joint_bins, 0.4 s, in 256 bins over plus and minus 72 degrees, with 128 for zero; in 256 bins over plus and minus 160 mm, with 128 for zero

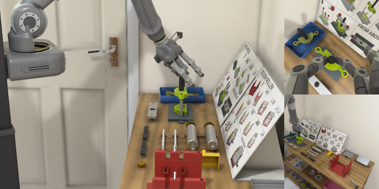R joints 9 39 14 116 19 -10 63, 692 48 989, 56 9 -82, 18 -98 1, 16, tips 0 -21 175, 30 95 176, 0 18 177, -30 94 177. Torso joints 886. Base. Camera -260 -1647 1551, 39 86 -32, 91 -41 0

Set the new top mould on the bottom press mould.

129 132 129 127 128 125 129 2 128 128 128 128 128 128 128 128 128 128 128 128 128 128 128 128
